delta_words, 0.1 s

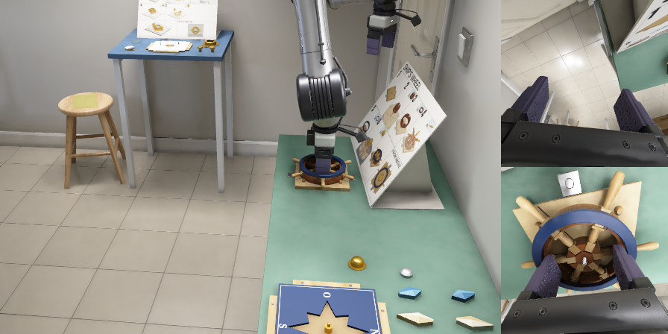R 202 721 1325, 0 100 0, -10 0 -100, 75. L 412 491 1670, 0 100 -1, -62 -1 -79, 94. Base. Camera 770, 0 49 87, 100 0 0

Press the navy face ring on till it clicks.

R right 0 open 10 L right 0 B500500500
